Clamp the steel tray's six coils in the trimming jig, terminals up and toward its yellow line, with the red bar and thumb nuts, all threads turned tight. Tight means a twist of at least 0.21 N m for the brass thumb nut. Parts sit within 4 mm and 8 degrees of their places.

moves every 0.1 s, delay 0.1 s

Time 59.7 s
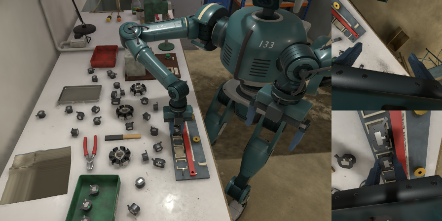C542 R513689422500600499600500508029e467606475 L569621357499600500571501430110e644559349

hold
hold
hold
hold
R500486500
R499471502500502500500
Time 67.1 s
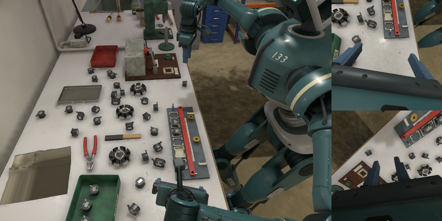C542 R524638482500600500465500406035e561589547 L509657344504571570598510484110e581629297

L475505548495505497500e459501524
L478502544494505498500e462497524
L482500538493504499500e467495522
L486499533493504500500e473494520
L488498528493503501500e477493518
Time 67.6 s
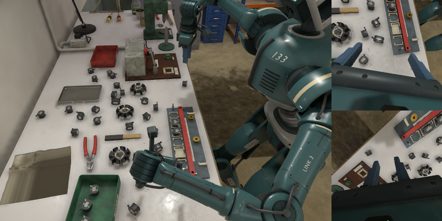C542 R524638482500600500465500406035e561589547 L497660368515577563597502475110e559630310

L491498522494503501500e482493515
L493499516496502501500e487494511
L496499510498501500500
L498499505499500500500
hold
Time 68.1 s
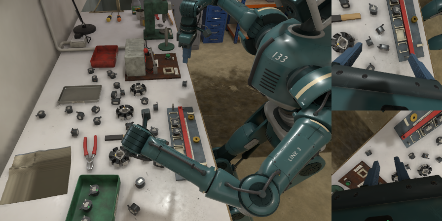C542 R524637482500600500465500406035e561589547 L492659378517582555596500471110e550627317

hold
hold
L500508500500500500460
L500517500500500500460
L501522500500500500460
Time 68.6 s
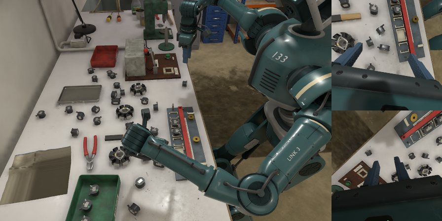C542 R524638482500600500465500406035e561589547 L492661379517582554596500471104e550627318

L500522500500500500460
L500522500500500501463
L500523501
L500521500
L500518500
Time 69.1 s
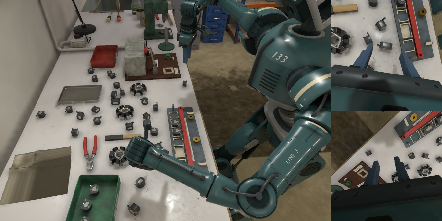C542 R524637482500600500465500406035e561589547 L492673379516582554596501471059e552632319

L500511500499500500500
hold
hold
hold
L500509501
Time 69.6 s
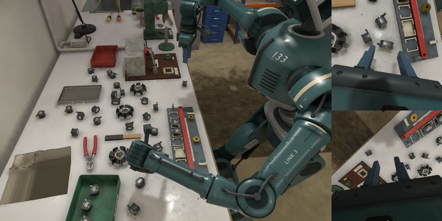C542 R524637482500600500465500406035e561589547 L492677379516583554596500471054e552634319

L501519502
L501525503
L501524503500499500500
L502521506
L503517509
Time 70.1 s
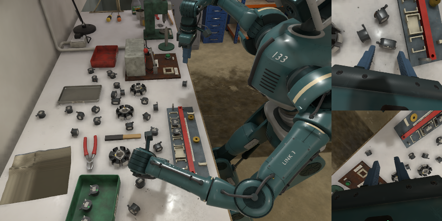C542 R524638482500600500465500406035e561589547 L493687380516583554596500471054e553637321

L502512508
L501509505
hold
L501502501
hold
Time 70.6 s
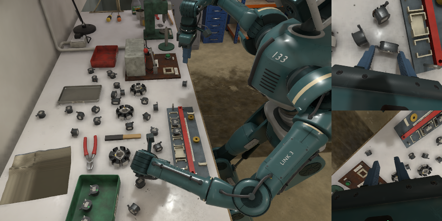C542 R524637482500600500465500406035e561589547 L493692383516583554596500471054e553640323

L500500500500500500460
L500499500500500500460
L500499500500500500460
L500500500500500500490
L500500500500500500490
L500500500500500500490
hold
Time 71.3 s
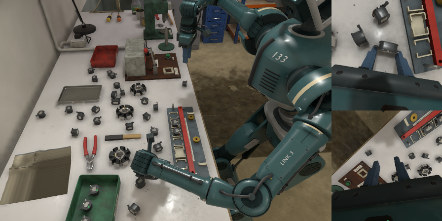C542 R524637482500600500465500406035e561589547 L494692383516583554596500471043e553640323

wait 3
L500485500e498492495
L500471500500501502500e499486490
L503464502498504509500
L507468506496508517500
L508474508494511525500
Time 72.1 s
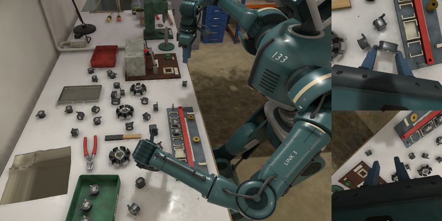C542 R524637482500600500465500406035e561589547 L495679384508586550593511466043e554635317

L509479509492514529500
L511484510489515529500
L511486510487515529500
L511489510485515529500
L511493509484515527500
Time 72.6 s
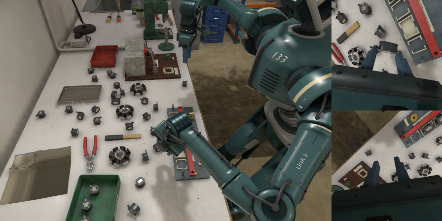C542 R524638482500600500465500406035e561589547 L500671389476590536569542441043e559632311

L511496509481515525500
L511499509479514524500
L511500509477513524500
L511502508476513523500
L512503509474512521500e483506520
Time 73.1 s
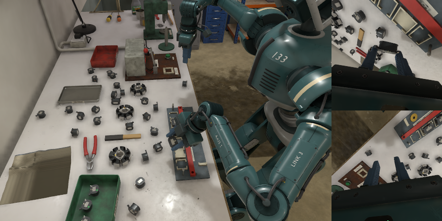C542 R524638482500600500465500406035e561589547 L506670394443581514531537412043e558633313

L512506509473511519500e481507525
L511509508475509517500e483509526
L509513506480507514500
L505518504487504508500
L502520502494501503500
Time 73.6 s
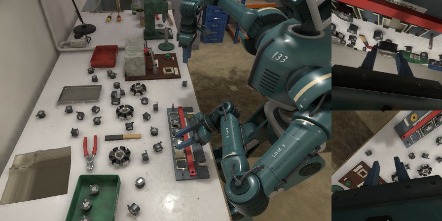C542 R524638482500600500465500406035e561589547 L512675397422562496508503400043e550637324

L501513500
L501505500
hold
L500500500
hold
L500502499500500501500
L500504499
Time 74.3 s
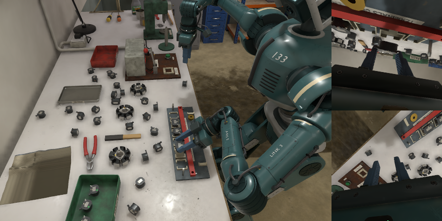C542 R524638482500600500465500406035e561589547 L512680398421561494508500400043e551640326

L501506499
L501506500
L501506500
L500505500
L500505499
